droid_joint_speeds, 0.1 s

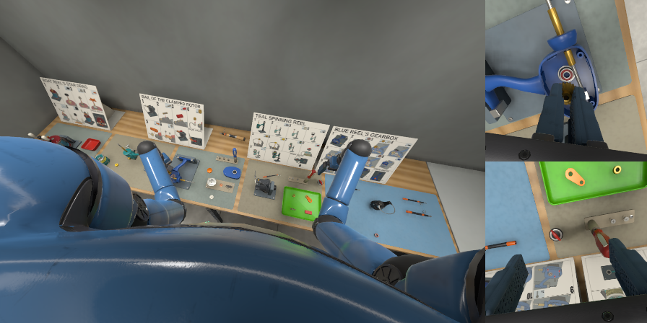R joints 16 16 94 0 -110 -16, 510 -340 204, 0 0 -100, 0 100 0, 94. L joints 44 10 86 0 -97 14, 385 504 117, 0 -1 -100, -85 53 0, 12. Torso joints 830. Base. Camera 94 14 936, 47 10 -88, 21 -98 0

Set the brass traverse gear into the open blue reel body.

[0.01, 0.00, 0.00, 0.00, 0.00, -0.01, 0.00, 0.11, 0.20, -0.44, -0.04, 0.24, -0.04, 0.91, 0.000, 0.000, 0.000, 0.00]
